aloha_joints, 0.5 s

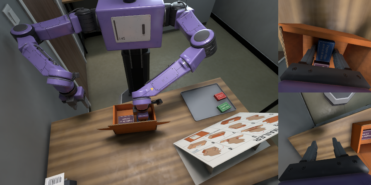R joints 102 63 76 110 -55 -102 73, 477 -273 976, 0 0 -100, -9 100 0, 50. L joints 97 15 62 84 -58 -76 0, 508 30 858, -1 0 -100, 100 7 -1, 57. Torso joints 772. Base. Camera 839 37 1579, -57 -2 -82, 3 100 -5
[1.687, 0.259, 1.076, 1.469, -1.017, -1.325, 0.007, 0.61, 1.778, 1.108, 1.323, 1.926, -0.953, -1.783, 1.271, 0.53, 0.772, 0.000, 0.000, 0.000]

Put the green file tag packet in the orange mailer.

[1.899, 0.406, 1.119, 1.621, -0.837, -1.480, 0.074, 0.61, 1.780, 1.105, 1.324, 1.925, -0.951, -1.785, 1.273, 0.53, 0.771, 0.000, 0.000, 0.000]
